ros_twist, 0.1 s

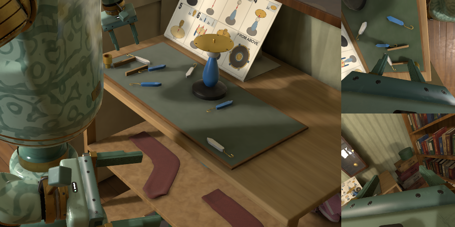R 359 -391 1085, 87 49 -7, 46 -85 -25, 110. L 67 525 846, 26 12 -96, -87 -39 -28, 55. Base. Camera 513 -1008 1656, -15 81 -56, 98 21 4

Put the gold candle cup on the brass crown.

right_twist: {linear: {x: 0.000, y: 0.000, z: 0.000}, angular: {x: 0.00, y: 0.00, z: 0.00}}
right_gripper: {position: 0.110}
left_twist: {linear: {x: -0.134, y: 0.033, z: -0.018}, angular: {x: -0.45, y: 0.39, z: 1.30}}
left_gripper: {position: 0.055}
cmd_vel: {linear: {x: 0.000, y: 0.000}, angular: {z: 0.00}}
